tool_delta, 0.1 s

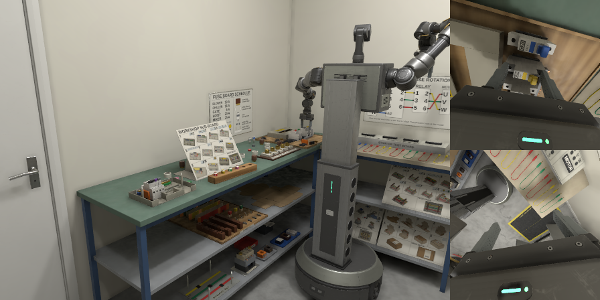R 1224 104 2164, 0 100 0, 93 0 36, 110. L 680 558 2838, 0 100 0, 76 0 -65, 65. Base. Camera 635, 0 25 97, 100 1 0

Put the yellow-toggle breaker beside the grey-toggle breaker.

R500500500 L500500500500500500460
